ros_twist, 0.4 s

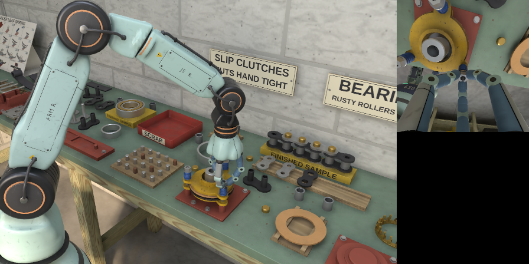R 335 -287 115, 0 -1 -100, -29 -96 1, 12, tips 0 -14 146, 12 8 147, -12 6 146. Base. Camera -337 -685 707, 71 51 -49, 59 -81 0

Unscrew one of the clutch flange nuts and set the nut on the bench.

twist: {linear: {x: 0.001, y: 0.000, z: 0.000}, angular: {x: 0.01, y: 0.02, z: 2.19}}
gripper: {position: 0.000}
thumb: {thumb_x: 0.000, thumb_y: 0.000, thumb_z: 0.000}
index: {index_x: 0.000, index_y: 0.000, index_z: 0.000}
middle: {middle_x: 0.000, middle_y: 0.000, middle_z: 0.000}
cmd_vel: {linear: {x: 0.000, y: 0.000}, angular: {z: 0.000}}
